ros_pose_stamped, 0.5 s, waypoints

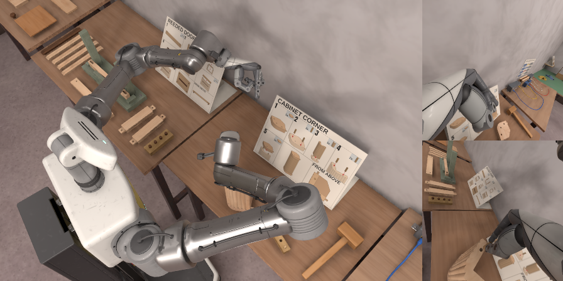R 474 13 335, -2 -2 -100, 60 80 -3, 0, tips 17 41 135, 17 63 136, 7 47 73, -11 45 65. L 627 49 519, -19 -74 -64, -97 25 0, 0, tips 22 -47 87, 19 -51 134, 7 -47 80, -11 -43 72. Camera 145 -606 1572, 21 48 -85, 83 -55 -10
right_pose: {position: {x: 0.4737, y: 0.0126, z: 0.3354}, orientation: {x: -0.315, y: -0.949, z: 0.013, w: 0.004}}
right_gripper: {position: 0.0000}
right_thumb: {thumb_x: 0.0168, thumb_y: 0.0407, thumb_z: 0.1350}
right_index: {index_x: 0.0174, index_y: 0.0628, index_z: 0.1358}
right_middle: {middle_x: 0.0066, middle_y: 0.0474, middle_z: 0.0734}
right_ring: {ring_x: -0.0106, ring_y: 0.0447, ring_z: 0.0652}
left_pose: {position: {x: 0.6268, y: 0.0494, z: 0.5195}, orientation: {x: 0.554, y: -0.717, z: 0.259, w: 0.335}}
left_gripper: {position: 0.0000}
left_thumb: {thumb_x: 0.0225, thumb_y: -0.0475, thumb_z: 0.0867}
left_index: {index_x: 0.0188, index_y: -0.0511, index_z: 0.1343}
left_middle: {middle_x: 0.0071, middle_y: -0.0470, middle_z: 0.0799}
left_ring: {ring_x: -0.0105, ring_y: -0.0433, ring_z: 0.0718}

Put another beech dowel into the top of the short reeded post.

right_pose: {position: {x: 0.4717, y: 0.0090, z: 0.3168}, orientation: {x: -0.315, y: -0.949, z: -0.021, w: -0.011}}
right_thumb: {thumb_x: 0.0178, thumb_y: 0.0460, thumb_z: 0.1336}
right_index: {index_x: 0.0181, index_y: 0.0578, index_z: 0.1343}
right_middle: {middle_x: 0.0066, middle_y: 0.0472, middle_z: 0.0732}
left_pose: {position: {x: 0.6267, y: 0.0485, z: 0.5195}, orientation: {x: 0.554, y: -0.718, z: 0.260, w: 0.332}}
left_thumb: {thumb_x: 0.0224, thumb_y: -0.0476, thumb_z: 0.0876}
left_index: {index_x: 0.0185, index_y: -0.0520, index_z: 0.1349}
left_middle: {middle_x: 0.0071, middle_y: -0.0470, middle_z: 0.0798}
left_ring: {ring_x: -0.0105, ring_y: -0.0433, ring_z: 0.0717}
